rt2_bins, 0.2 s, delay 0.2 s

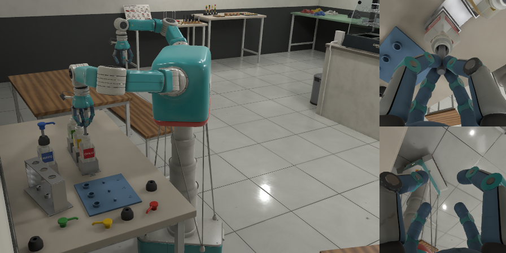R 399 -423 297, -1 0 -100, -93 -36 1, 49, tips 0 -31 123, 31 0 123, 0 31 123, -31 0 123. L 380 328 218, 0 1 -100, 59 -81 -1, 9, tips 0 9 124, 12 0 124, 0 -13 124, -11 0 124. Base. Camera -155 1731 825, 7 -92 -39, -100 -8 2

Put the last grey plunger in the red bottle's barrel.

0 128 128 128 128 128 128 156 128 128 128 128 128 128 128 128 128 128 128 128 129 128 142 128 128 128 213 128 130 128 128 128 128 128 127 128 127 128 128 128 128 128
